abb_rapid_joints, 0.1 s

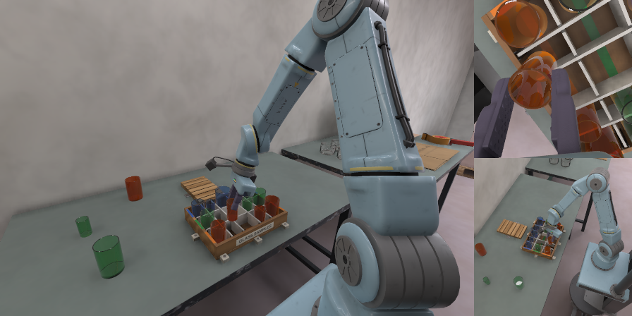R joints 34 26 32 131 9 27 83, 450 10 138, 11 32 -94, 95 -33 0, 32. Torso joints 521. Base. Camera -4 315 476, 76 -54 -35, -58 -82 1
MoveAbsJ [34.2,26.0,32.0,130.5,8.9,26.6,82.7], vmax, fine, tool0;
g_MoveTo 32.2;
Set_torso [520.5];
Set_base [0.0,0.0,0.0];

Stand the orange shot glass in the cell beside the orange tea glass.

MoveAbsJ [33.0,29.6,30.8,131.4,9.9,21.6,83.1], vmax, fine, tool0;
g_MoveTo 0.0;
